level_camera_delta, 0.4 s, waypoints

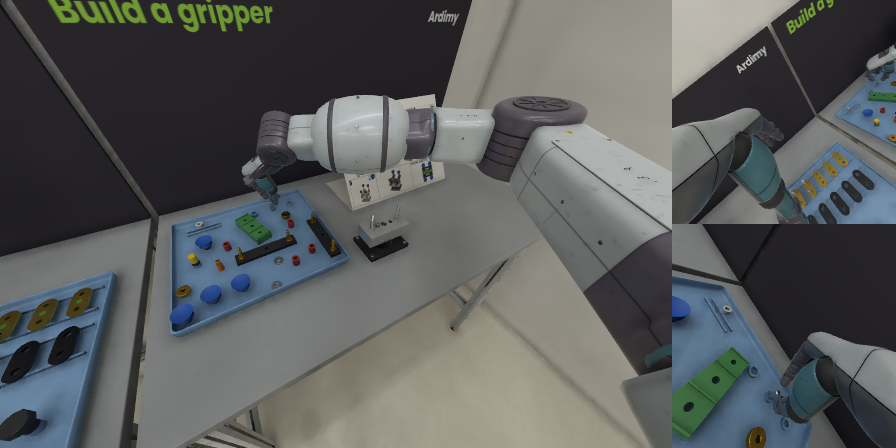R -203 393 567, 9 97 21, -79 -6 62, 8, tips 22 38 154, 23 79 155, 9 55 93. L -619 93 114, 0 100 0, 26 0 -97, 119, tips 21 14 152, 30 -130 154, 6 -130 154. Base. Head -15 42. Camera 449, 0 67 75, 100 0 0

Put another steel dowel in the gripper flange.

R500515500500500500501t500499500i500499500m500500500 L500500500500500500500 B500500500 E501500
